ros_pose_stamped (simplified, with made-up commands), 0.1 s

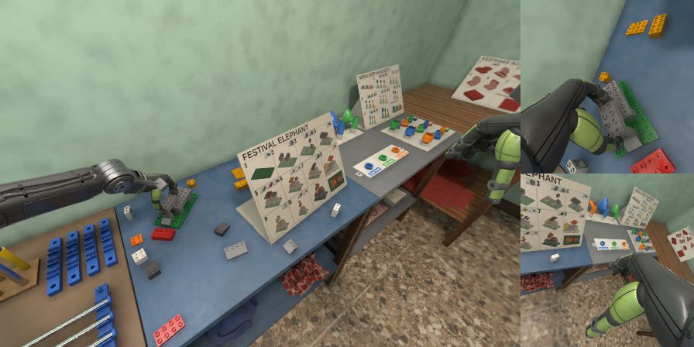R 451 -308 356, -1 0 -100, 100 1 -1, 96, tips 15 -12 123, 21 106 124, 4 106 125, -13 107 122, -28 104 102. L 521 395 77, 0 0 -100, -100 2 0, 59, tips 15 -9 125, 24 -83 126, 6 -83 125, -10 -43 56, -22 -42 51. Base. Camera 106 14 597, 75 13 -65, 17 -99 0
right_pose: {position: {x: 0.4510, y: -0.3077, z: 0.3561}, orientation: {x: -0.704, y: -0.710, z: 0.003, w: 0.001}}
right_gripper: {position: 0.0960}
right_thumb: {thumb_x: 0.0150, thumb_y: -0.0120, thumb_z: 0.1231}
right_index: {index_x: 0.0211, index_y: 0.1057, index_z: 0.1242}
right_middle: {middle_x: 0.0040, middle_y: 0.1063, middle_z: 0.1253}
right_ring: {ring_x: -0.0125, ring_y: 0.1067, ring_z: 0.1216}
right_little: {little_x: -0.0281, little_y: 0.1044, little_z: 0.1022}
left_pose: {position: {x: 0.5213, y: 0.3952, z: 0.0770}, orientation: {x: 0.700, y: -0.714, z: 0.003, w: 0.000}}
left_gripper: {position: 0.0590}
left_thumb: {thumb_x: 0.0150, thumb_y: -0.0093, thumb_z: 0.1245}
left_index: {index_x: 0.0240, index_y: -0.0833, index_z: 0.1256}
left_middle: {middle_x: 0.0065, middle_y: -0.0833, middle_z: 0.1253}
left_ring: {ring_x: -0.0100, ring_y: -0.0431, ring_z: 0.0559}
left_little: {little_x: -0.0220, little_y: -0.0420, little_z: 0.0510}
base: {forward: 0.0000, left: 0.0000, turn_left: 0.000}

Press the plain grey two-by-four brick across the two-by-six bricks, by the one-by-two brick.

left_pose: {position: {x: 0.5213, y: 0.3952, z: 0.0727}, orientation: {x: 0.700, y: -0.714, z: 0.004, w: 0.001}}
left_gripper: {position: 0.0436}
left_thumb: {thumb_x: 0.0152, thumb_y: -0.0224, thumb_z: 0.1235}
left_index: {index_x: 0.0237, index_y: -0.0771, index_z: 0.1253}
left_middle: {middle_x: 0.0062, middle_y: -0.0762, middle_z: 0.1243}
left_ring: {ring_x: -0.0101, ring_y: -0.0433, ring_z: 0.0557}
left_little: {little_x: -0.0216, little_y: -0.0420, little_z: 0.0512}
base: {forward: -0.0001, left: 0.0000, turn_left: 0.000}
